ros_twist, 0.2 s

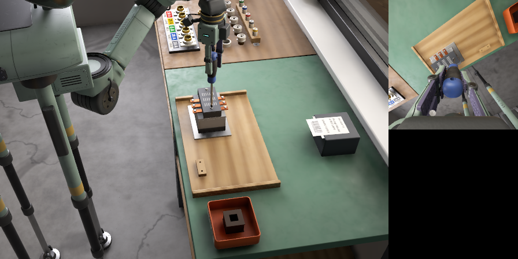R 568 -101 270, 0 0 -100, -66 -75 0, 31. Base. Camera 219 -1094 1012, 20 69 -69, 96 -30 -1

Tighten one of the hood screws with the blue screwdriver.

twist: {linear: {x: -0.001, y: -0.001, z: 0.020}, angular: {x: 0.00, y: 0.00, z: 0.04}}
gripper: {position: 0.022}
cmd_vel: {linear: {x: 0.000, y: 0.000}, angular: {z: 0.00}}
